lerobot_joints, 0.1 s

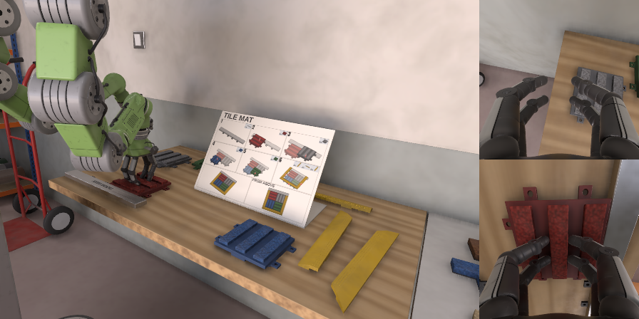R joints -34 -12 36 84 53 -139 -93, 385 10 809, 0 0 -100, -100 -1 0, 28, tips 18 -23 146, 18 22 146, -18 22 146, -18 -22 146. L joints 8 -8 43 79 28 -93 120, 620 275 905, 58 8 -81, 18 -98 3, 36, tips 19 26 147, 18 -26 146, -18 -25 146, -18 26 146. Torso joints 717. Base. Camera -260 -822 1227, 80 52 -31, 56 -82 6
{"right_j1.pos": -34.1, "right_j2.pos": -11.9, "right_j3.pos": 36.1, "right_j4.pos": 84.1, "right_j5.pos": 53.3, "right_j6.pos": -138.7, "right_j7.pos": -93.3, "right_grip.pos": 23, "right_thumb_x.pos": 18.5, "right_thumb_y.pos": -22.5, "right_thumb_z.pos": 146.4, "right_index_x.pos": 18.4, "right_index_y.pos": 21.9, "right_index_z.pos": 146.0, "right_middle_x.pos": -18.4, "right_middle_y.pos": 21.8, "right_middle_z.pos": 146.1, "right_ring_x.pos": -18.4, "right_ring_y.pos": -22.3, "right_ring_z.pos": 146.2, "left_j1.pos": 8.2, "left_j2.pos": -8.2, "left_j3.pos": 43.3, "left_j4.pos": 78.6, "left_j5.pos": 27.8, "left_j6.pos": -92.5, "left_j7.pos": 120.4, "left_grip.pos": 29, "left_thumb_x.pos": 18.5, "left_thumb_y.pos": 26.2, "left_thumb_z.pos": 146.8, "left_index_x.pos": 18.4, "left_index_y.pos": -26.0, "left_index_z.pos": 146.3, "left_middle_x.pos": -18.4, "left_middle_y.pos": -25.5, "left_middle_z.pos": 146.2, "left_ring_x.pos": -18.4, "left_ring_y.pos": 26.0, "left_ring_z.pos": 146.4, "t1.pos": 716.7, "forward.pos": 0.0, "left.pos": 0.0, "turn_left.pos": 0.0}

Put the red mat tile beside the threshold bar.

{"right_j1.pos": -34.1, "right_j2.pos": -11.9, "right_j3.pos": 35.8, "right_j4.pos": 84.0, "right_j5.pos": 53.0, "right_j6.pos": -138.4, "right_j7.pos": -93.5, "right_grip.pos": 29, "right_thumb_x.pos": 18.5, "right_thumb_y.pos": -27.1, "right_thumb_z.pos": 146.3, "right_index_x.pos": 18.4, "right_index_y.pos": 25.6, "right_index_z.pos": 146.0, "right_middle_x.pos": -18.4, "right_middle_y.pos": 25.8, "right_middle_z.pos": 146.1, "right_ring_x.pos": -18.4, "right_ring_y.pos": -27.1, "right_ring_z.pos": 146.1, "left_j1.pos": 8.2, "left_j2.pos": -8.2, "left_j3.pos": 43.3, "left_j4.pos": 78.5, "left_j5.pos": 27.8, "left_j6.pos": -92.5, "left_j7.pos": 120.4, "left_grip.pos": 29, "left_thumb_x.pos": 18.1, "left_thumb_y.pos": 25.4, "left_thumb_z.pos": 146.7, "left_index_x.pos": 18.4, "left_index_y.pos": -26.1, "left_index_z.pos": 146.3, "left_middle_x.pos": -18.4, "left_middle_y.pos": -25.6, "left_middle_z.pos": 146.1, "left_ring_x.pos": -18.4, "left_ring_y.pos": 25.7, "left_ring_z.pos": 146.3, "t1.pos": 716.6, "forward.pos": 0.0, "left.pos": 0.1, "turn_left.pos": 0.0}
